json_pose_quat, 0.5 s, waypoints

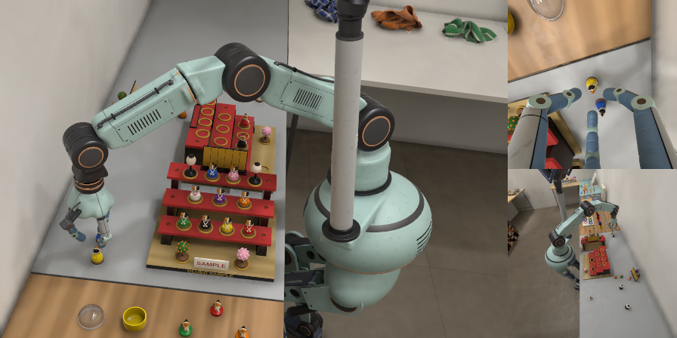R 323 553 824, -1 -1 -100, 96 -28 -1, 38, tips 0 -27 147, 23 14 147, -23 14 147. Base. Camera -382 1190 1808, 36 -69 -63, -83 -54 11
{"arm": {"position": [0.323, 0.553, 0.824], "rotation": [0.001, 0.801, 0.599, -0.007], "gripper": 0.038, "thumb": [0.000, -0.027, 0.147], "index": [0.023, 0.014, 0.147], "middle": [-0.023, 0.014, 0.147]}, "base": [0.000, 0.000, 0.000]}

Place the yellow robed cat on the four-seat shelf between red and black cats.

{"arm": {"position": [0.322, 0.554, 0.813], "rotation": [0.000, 0.801, 0.599, -0.006], "gripper": 0.039}}
